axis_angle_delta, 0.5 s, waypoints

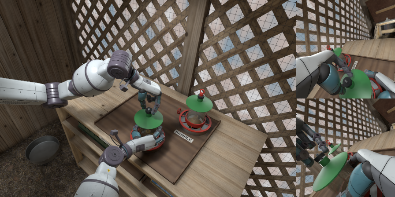R 717 240 103, 35 88 -31, 93 -37 0, 91, tips 23 4 154, 29 118 157, 7 113 154. L 724 251 229, -1 1 -100, -100 3 1, 4, tips 2 -39 153, 43 -71 156, 9 -56 87. Base. Camera 554 -372 823, 19 74 -64, 97 -24 2

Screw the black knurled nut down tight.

right position: 0.1 0.0 -0.2; rotation: -0.61 0.48 -0.64 0.2; gripper: 7.6; thumb: -0.3 1.0 0.0; index: 0.0 0.0 0.0; middle: 0.0 -0.7 0.0
left position: 0.1 0.0 -0.1; gripper: 1.5; thumb: 2.0 0.5 -0.1; index: -1.9 -0.5 -0.1; middle: 0.0 0.0 0.0
base: 0.0 0.0 0.0
